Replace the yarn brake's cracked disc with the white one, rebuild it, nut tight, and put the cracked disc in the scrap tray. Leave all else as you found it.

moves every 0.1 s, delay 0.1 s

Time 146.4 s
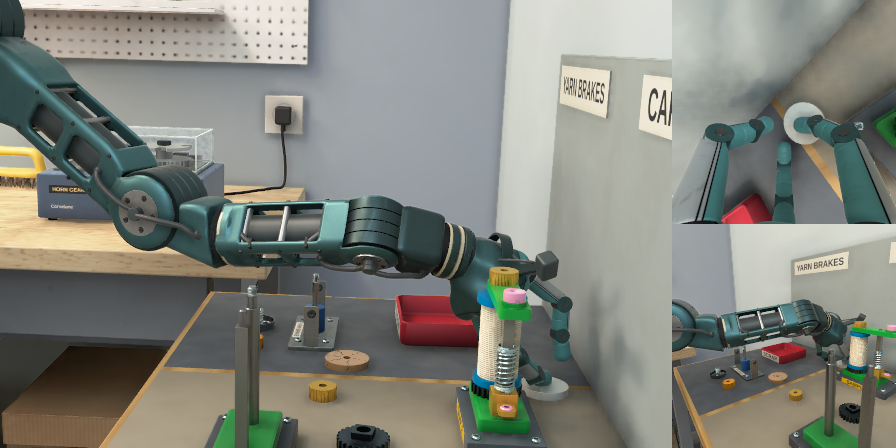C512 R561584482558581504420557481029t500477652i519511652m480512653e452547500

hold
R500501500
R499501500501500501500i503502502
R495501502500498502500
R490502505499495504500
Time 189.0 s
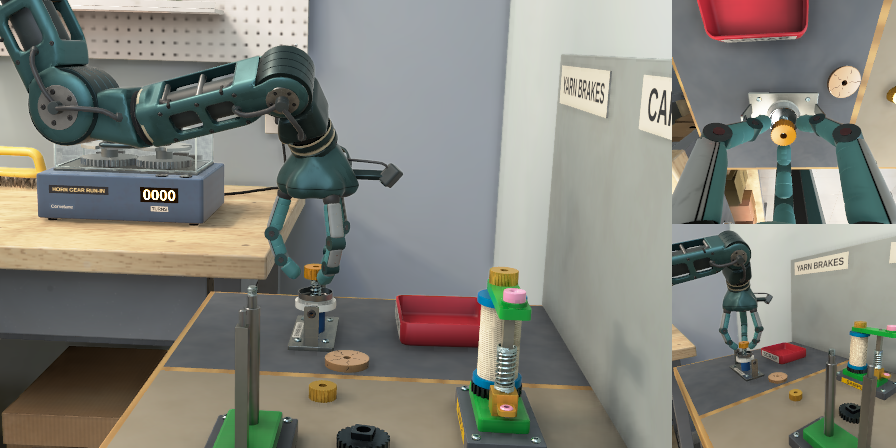C512 R497568518500600500464500407035t500474653i522513653m478513653e427518517

R501499500500445500500i495497500
R500499500500463500500t500503500i496498500m504498500
R499500500500488501500t500500499i499499500m499500500
R499500500500518501500t500505498i495497497m506497497
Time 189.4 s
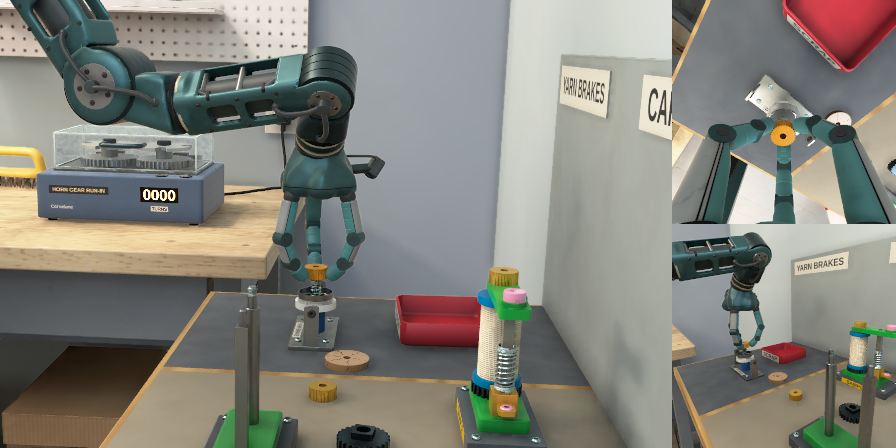C512 R498567518500600500515500401027t500477653i518510653m481511653e435513515

R499500500500542500500t500511495i489493494m512493494
R499500500500554500500t500515494i484491491m517490491
R499500500500557500500m516491492
R499500500500558499500
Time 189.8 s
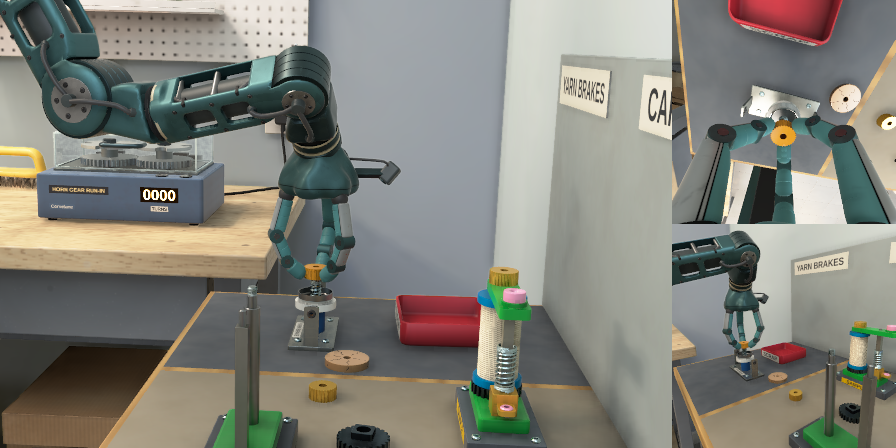C512 R498568518499600500451499413024t500479652i517510652m482510652e425518517

R499500500500558499500t500510496i488493494m512493494
R499499500500558499500t500504498i495497498m505497498
R499499500499555500500t500499500i501500500m499500500
R500499500499538499500t500499500i501501500
